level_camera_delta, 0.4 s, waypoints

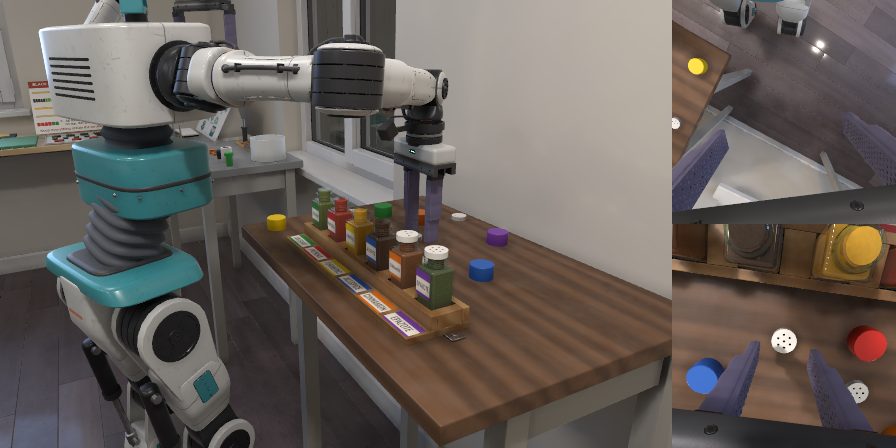R 151 344 950, 0 100 0, -43 0 90, 54. L -308 53 1354, 0 100 0, -90 0 43, 128. Base. Camera 412, -1 33 95, 100 2 0

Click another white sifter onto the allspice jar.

R500549500500500500500 L500500500 B500500500
